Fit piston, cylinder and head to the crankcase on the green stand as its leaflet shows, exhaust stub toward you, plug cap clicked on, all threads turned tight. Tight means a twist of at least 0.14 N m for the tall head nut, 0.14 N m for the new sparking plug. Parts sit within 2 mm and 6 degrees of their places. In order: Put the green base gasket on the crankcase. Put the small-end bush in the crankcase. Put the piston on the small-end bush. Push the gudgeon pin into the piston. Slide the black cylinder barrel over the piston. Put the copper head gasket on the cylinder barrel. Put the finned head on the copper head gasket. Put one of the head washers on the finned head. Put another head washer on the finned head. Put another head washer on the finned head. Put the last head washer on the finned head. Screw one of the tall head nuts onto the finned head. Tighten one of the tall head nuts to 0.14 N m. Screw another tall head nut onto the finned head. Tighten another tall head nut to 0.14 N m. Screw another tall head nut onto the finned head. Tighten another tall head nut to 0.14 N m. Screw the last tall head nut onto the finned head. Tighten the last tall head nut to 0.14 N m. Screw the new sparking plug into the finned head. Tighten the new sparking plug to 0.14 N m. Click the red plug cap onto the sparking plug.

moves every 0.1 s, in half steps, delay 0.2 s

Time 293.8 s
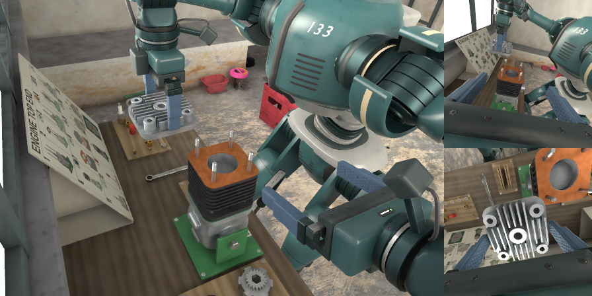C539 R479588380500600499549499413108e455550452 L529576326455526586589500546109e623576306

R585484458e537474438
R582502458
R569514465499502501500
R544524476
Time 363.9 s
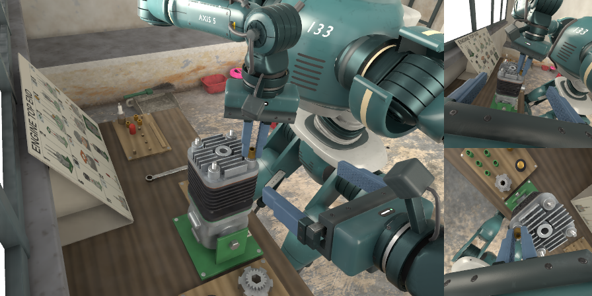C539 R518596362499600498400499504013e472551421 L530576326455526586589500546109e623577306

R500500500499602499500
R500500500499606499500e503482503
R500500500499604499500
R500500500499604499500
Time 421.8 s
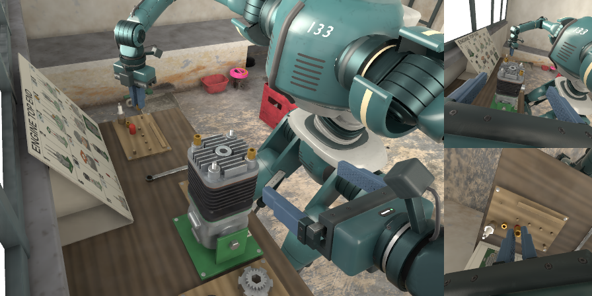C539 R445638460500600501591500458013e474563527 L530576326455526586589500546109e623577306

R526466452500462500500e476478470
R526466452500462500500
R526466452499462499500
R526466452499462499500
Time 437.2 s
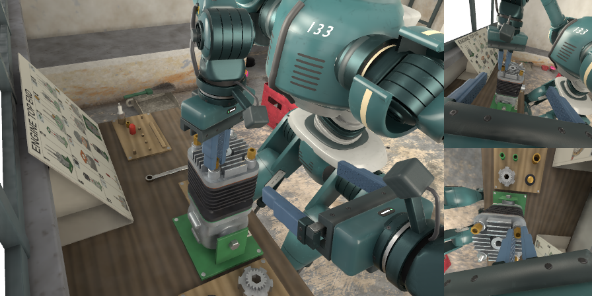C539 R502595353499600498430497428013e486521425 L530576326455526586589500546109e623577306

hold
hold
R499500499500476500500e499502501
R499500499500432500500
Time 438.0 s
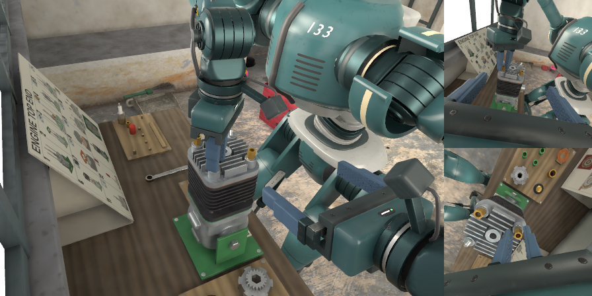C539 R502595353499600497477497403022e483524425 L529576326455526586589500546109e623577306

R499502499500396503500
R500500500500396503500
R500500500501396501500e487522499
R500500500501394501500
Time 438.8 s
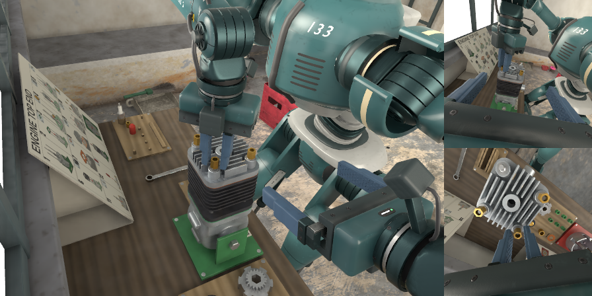C539 R502595353500600497598500481022e475535425 L530576326455526586589500546109e623577306

R500502500501396501500e493518499
R500502500501396501500
R500500500500394503500
R500500500500396503500e496514499
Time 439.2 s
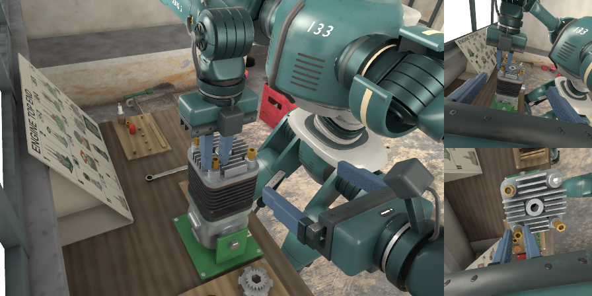C539 R502595353500600497582502558022e473539424 L530576326455526586589500546109e623576306

R500500500501396501500
R501500499501396501500
R500500500500394503500e497512497
R500500500500394503500
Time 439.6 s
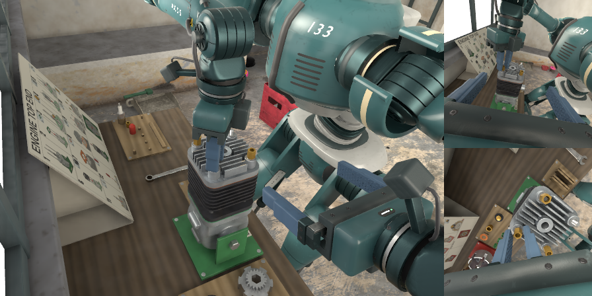C539 R502595353500600497515503599022e472543424 L530576326455526586589500546109e623577306

R500500500500396503500
R500502500501396501500e497512500
R500500500501394501500
R500500500500396503500
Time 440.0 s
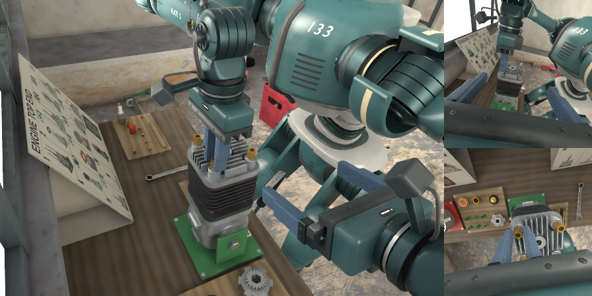C539 R502595353499600497439502579022e471547423 L530576326455526586589500546109e623577306

R500500500500420503500
R500500500500462500500
hold
R500500500500500500500
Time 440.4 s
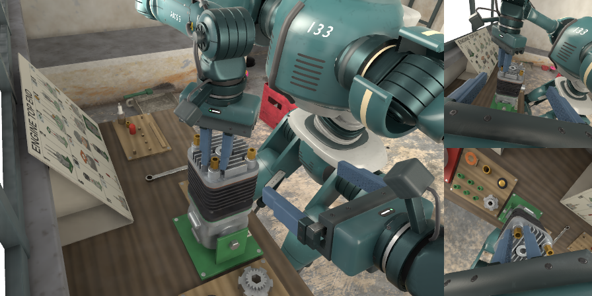C539 R502595353499600497403500525022e471549423 L530576326455526586589500546109e623577306

R500500500500500500487
hold
hold
hold
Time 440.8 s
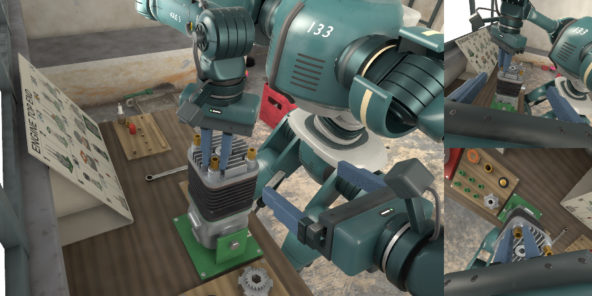C539 R502595353500600497403500524014e471549423 L530576326455526586589500546109e623577306

R500500500500508500500
R500500500500544500500e503488500
R500500500500584497500
R500500500500602497500e501486504
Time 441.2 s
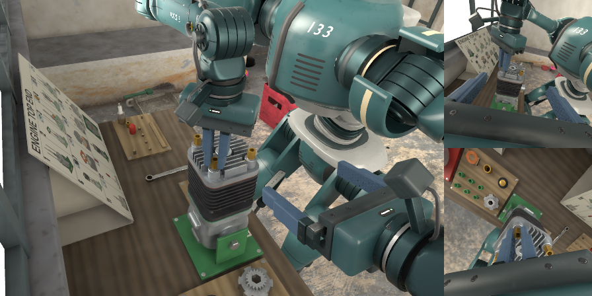C539 R502595353499600497405500531013e471549423 L530576326455526586589500546109e623577306

R500500500499606499500
R500500500499604499500
R500500500499602496500e500486506
R500500500499604496500
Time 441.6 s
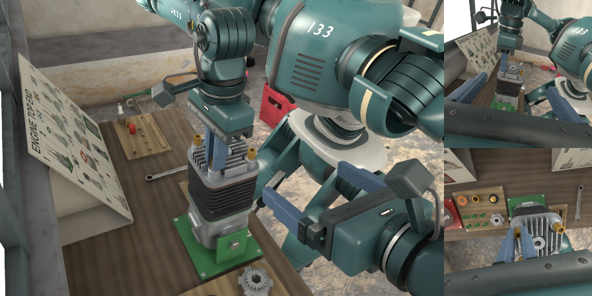C539 R502595353499600497453502588013e471546423 L530576326455526586589500546109e623577306

R500500500499606499500
R500500500499604499500e504482504
R500500500497604497500
R500500500497604497500
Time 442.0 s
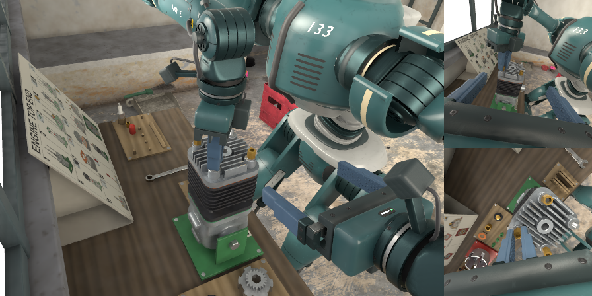C539 R502595353499600497531503595013e472544424 L530576326455526586589500546109e623577306

R500500500499604499500e506480503
R500500500499604499500
R500500500499604499500e507478504
R500500500500604497500
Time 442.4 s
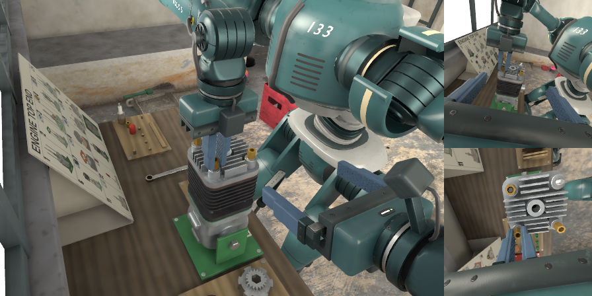C539 R502596353499600497589502545013e473540424 L530576326455526586589500546109e623577306

R500500500500604497500e510480501
R500500500499606499500
R500500500499604499500e510476504
R500500500499604499500
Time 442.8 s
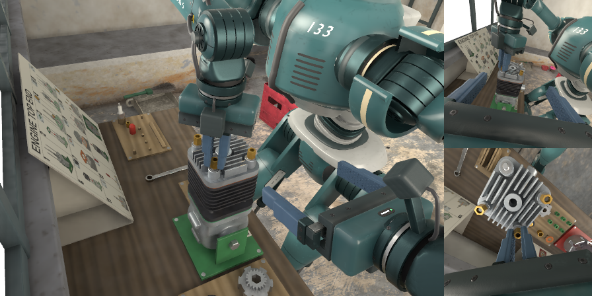C539 R502596353499600497594500467013e475535424 L530576326455526586589500546109e623577306

R500500500497604497500e513476504
R500500500497604497500
R500500500499604499500e517474503
R500500500500604497500
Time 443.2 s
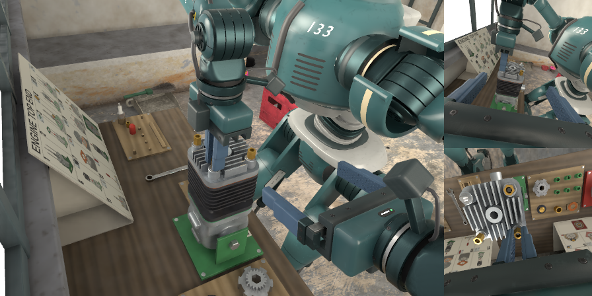C539 R502596353499600497541498409013e478530425 L530576326455526586589500546109e623577306

R500500500500604497500e520474503
R500500500499604499500
R500500500499596499500
R500500500499560499500
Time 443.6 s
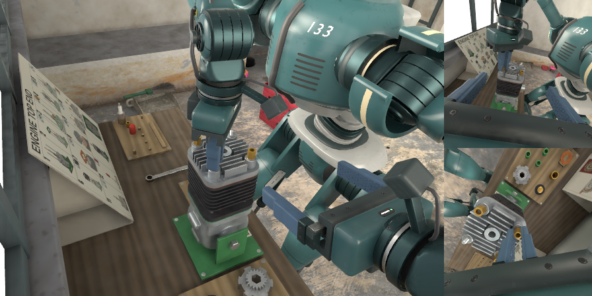C539 R502596353499600498464498407013e482524425 L530576326455526586589500546109e623577306

hold
hold
hold
R500500500499500501510
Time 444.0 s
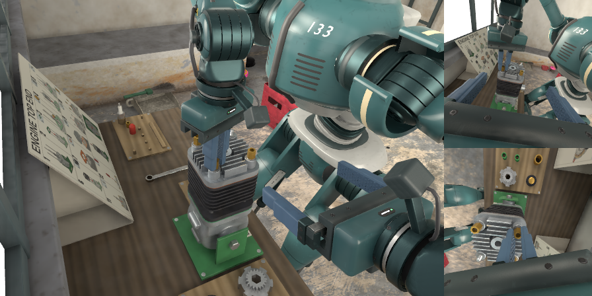C539 R502596353500600498433498426013e485522425 L530576326455526586589500546109e623577306

R500500500499502501509
R500500500499500499500
hold
R500500500500476500500
R500500500500434503500e489512500
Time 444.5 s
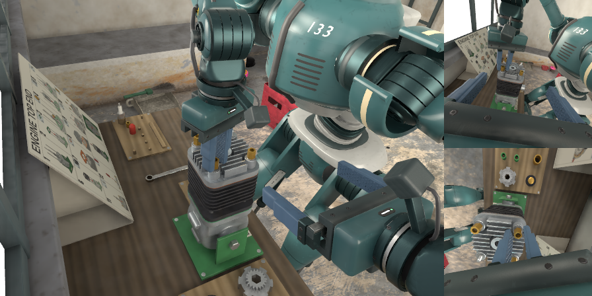C539 R502596353499600497432497426022e484522425 L530576326455526586589500546109e623577306

R500500500500404503500
R500500500501396501500e480524500
R499500501501396501500
R500500500501394501500
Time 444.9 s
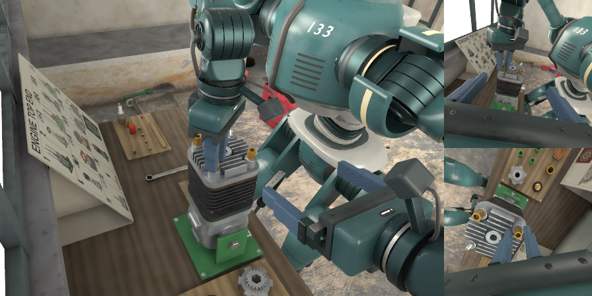C539 R502596353499600497470497405022e482524425 L530576326455526586589500546109e623577306

R500500500500394503500e484522499
R499500499500394503500
R500500500501394501500e487522499
R500502500501396501500
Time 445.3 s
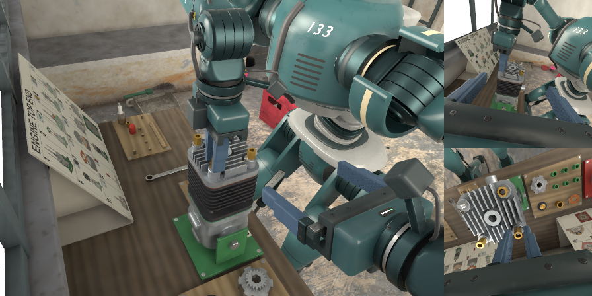C539 R502596353499600497548498412022e478530425 L530576326455526586589500546109e623577306

R500500500501396501500
R501500499501394501500e490522499
R500500500500396503500
R500500500500394503500e493516499
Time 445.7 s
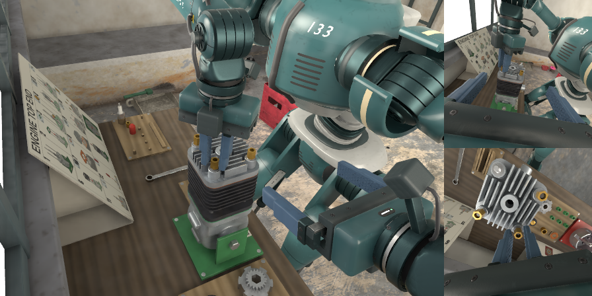C539 R502596353499600497597500474022e475536425 L530576326455526586589500546109e623577306

R500500500501394501500
R500500500501396501500
R503502500501394501500e496516499
R500502500500394503500
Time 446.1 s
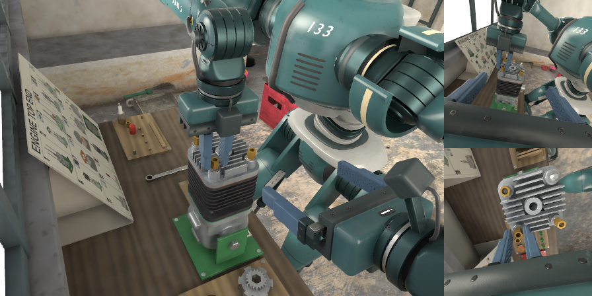C539 R502596353499600497586502551022e473540424 L530576326455526586589500546109e623576306

R500500500500396503500
R500500500501396501500e497512497
R500500500501394501500
R500500500500396503500
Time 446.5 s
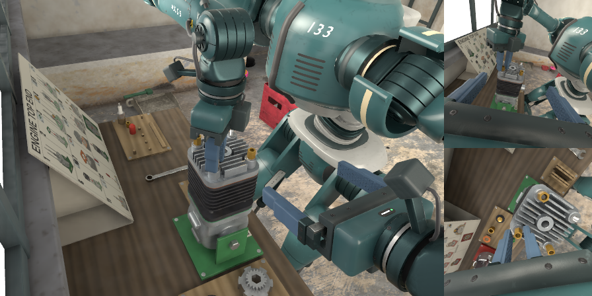C539 R502596353499600497522503597022e472544424 L530576326455526586589500546109e623577306

R501500501500396503500e497512500
R500500500501396501500
R500500500501394501500
R500500500500394503500e499506499
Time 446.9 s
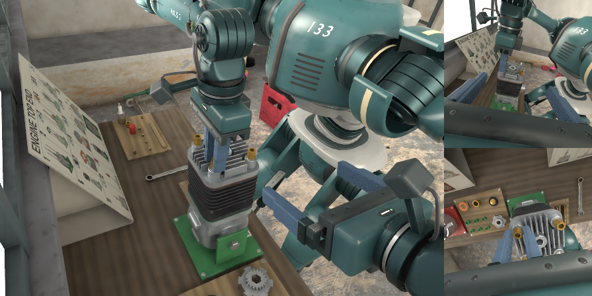C539 R502596353499600497445502584022e471547423 L530576326455526586589500546109e623577306

R501500499499418501500
R500500500500464500500
hold
R500500500500500500500
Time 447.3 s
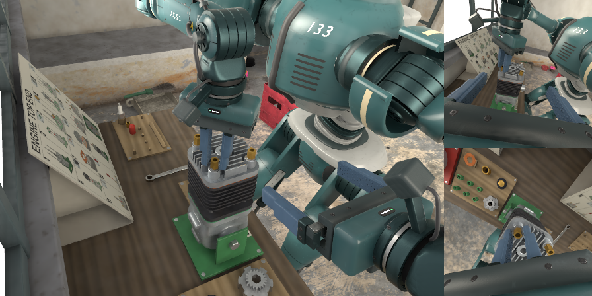C539 R502596353499600497403500525022e471549423 L530576326455526586589500546109e623577306

R500500500500500500487
hold
hold
hold
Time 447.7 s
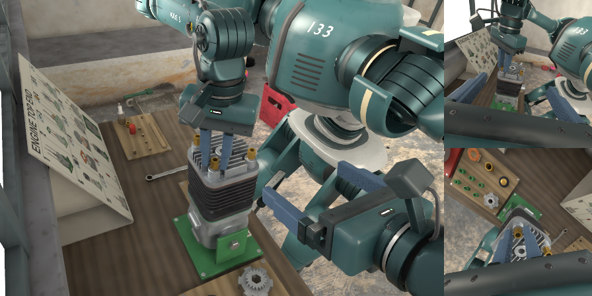C539 R502596353500600497402500521019e471549423 L530576326455526586589500546109e623577306

R500500500500508500500
R500500500500544500500
R500500500499584499500
R500500500499602499500e503488500
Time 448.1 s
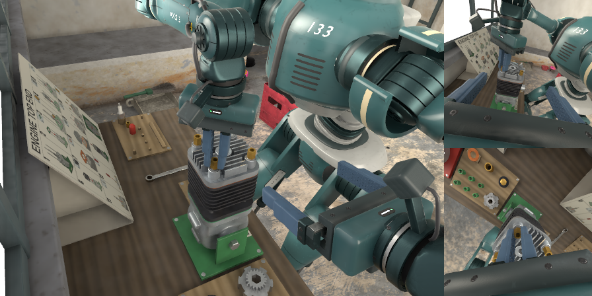C539 R502596353500600497403500524013e471549423 L530576326455526586589500546109e623577306

R500500500500606497500
R500500500499606496500e501484504
R500500500497604497500
R500500500499604499500
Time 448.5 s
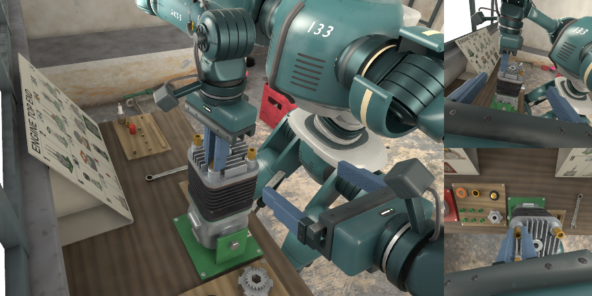C539 R502596353499600497442502582013e471547423 L530576326455526586589500546109e623577306

R500500500500606497500e503484503
R500500500499606496500
R500500500499606499500
R500500500499604499500e504484504
